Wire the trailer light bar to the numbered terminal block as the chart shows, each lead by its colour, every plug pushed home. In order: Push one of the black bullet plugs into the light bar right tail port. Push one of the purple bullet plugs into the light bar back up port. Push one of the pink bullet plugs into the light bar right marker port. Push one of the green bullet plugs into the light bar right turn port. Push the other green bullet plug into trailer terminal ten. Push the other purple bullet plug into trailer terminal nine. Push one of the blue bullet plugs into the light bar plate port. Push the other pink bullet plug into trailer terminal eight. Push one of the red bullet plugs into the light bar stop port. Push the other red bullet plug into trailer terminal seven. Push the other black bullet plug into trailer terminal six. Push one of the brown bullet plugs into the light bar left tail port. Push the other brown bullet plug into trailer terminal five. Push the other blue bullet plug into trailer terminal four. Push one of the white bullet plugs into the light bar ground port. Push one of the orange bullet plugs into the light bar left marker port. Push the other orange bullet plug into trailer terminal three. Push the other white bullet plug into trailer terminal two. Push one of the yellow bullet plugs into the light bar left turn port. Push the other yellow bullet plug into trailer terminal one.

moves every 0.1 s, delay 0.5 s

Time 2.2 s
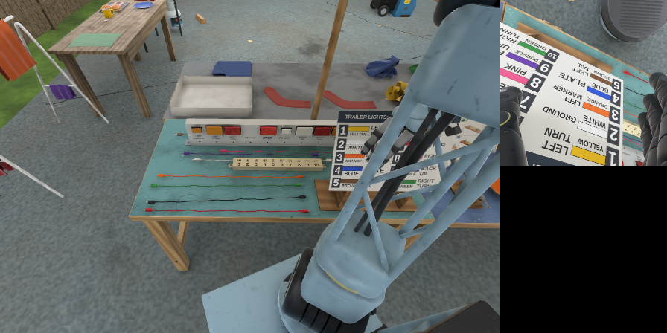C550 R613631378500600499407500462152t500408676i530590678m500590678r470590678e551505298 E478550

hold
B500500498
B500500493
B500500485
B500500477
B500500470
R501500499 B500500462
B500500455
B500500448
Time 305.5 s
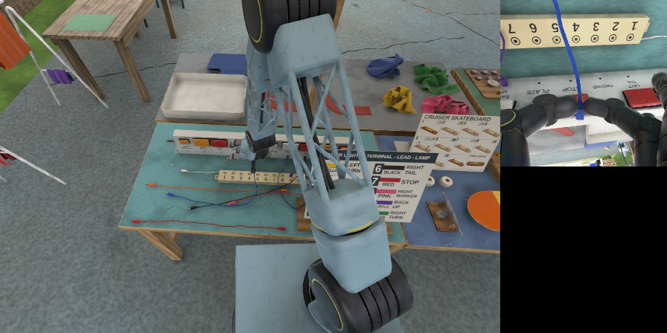C557 R505720406489591540401485507004t500482659i530594677m500509661r470592677e515543349 E498557

R519544522e520543524
R508532520
R501516512
hold
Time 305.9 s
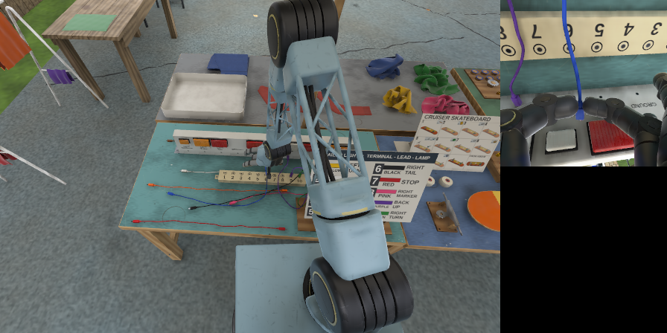C557 R521743414489591540401485507004t500482659i530595676m500509661r470594676e526562368 E498557

R500499501
Rt500508496m500488493
Rt500505497i500499501m500492495
Ri500500501
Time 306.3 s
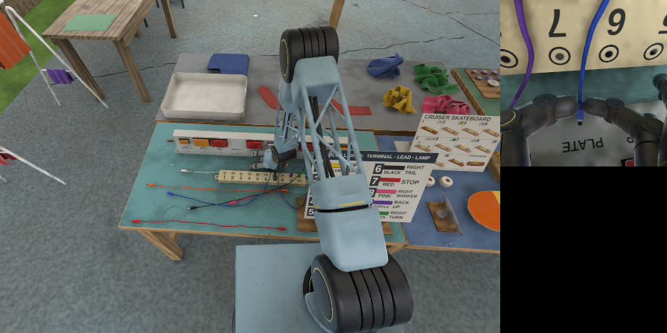C557 R528759422488591540401485507004t500482659i530594676m500509661r470594676e535580378 E498557

hold
R499499499
hold
hold
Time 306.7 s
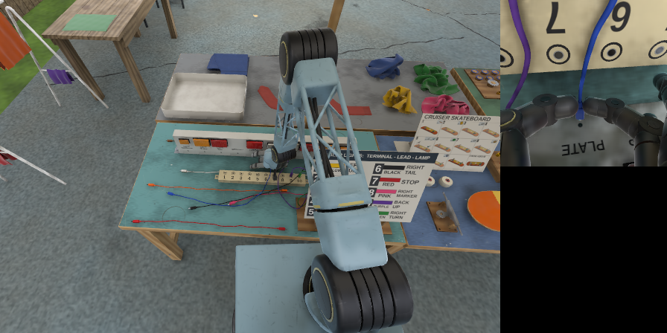C557 R528760422489591540401485507004t500482659i530594676m500509661r470594676e535582379 E498557

hold
hold
hold
R501497502
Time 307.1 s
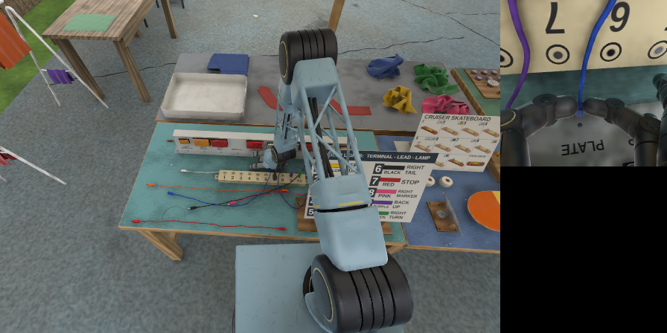C557 R528760422489591540401485507004t500482659i530594677m500509661r470594676e535582379 E498557

R502495504501499500500
R502493506
R502494505501499500500
R501497505
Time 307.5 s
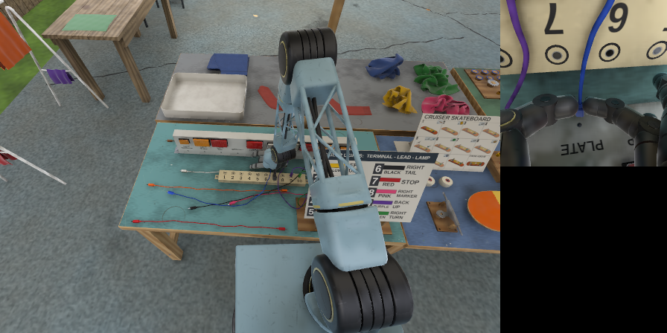C557 R528759422489591540401485507004t500482659i530594677m500509661r470594676e534582379 E498557

R500500504
R500502505
R500502505
hold
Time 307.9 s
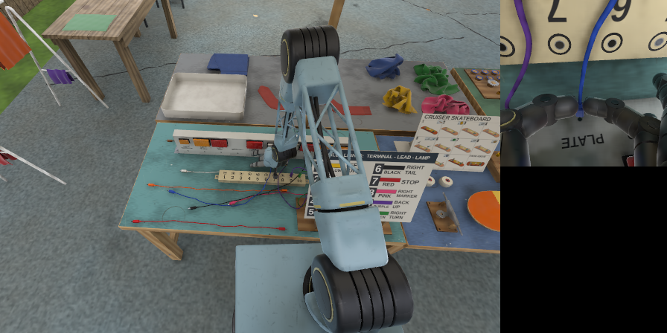C557 R528758424488591541401485506004t500482659i530594677m500509661r470594676e535581379 E498557

hold
hold
R500500502
R500500504
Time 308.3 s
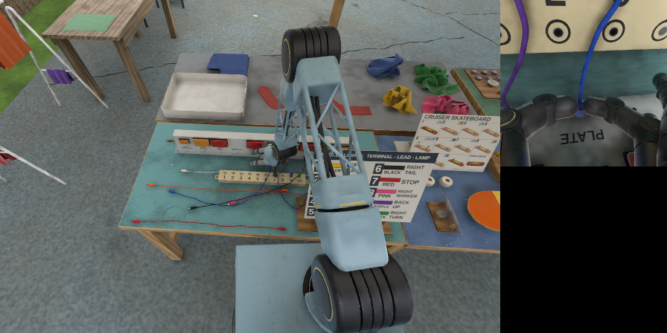C557 R528757426488590541401485505004t500482659i530594677m500509661r470594676e536580379 E498557

R500500506t500506497i500500499
R501500507t500507496m500490494
Rt500508496m500488493
R500500507t500509495m500487492
R500501507500499500500m500485491
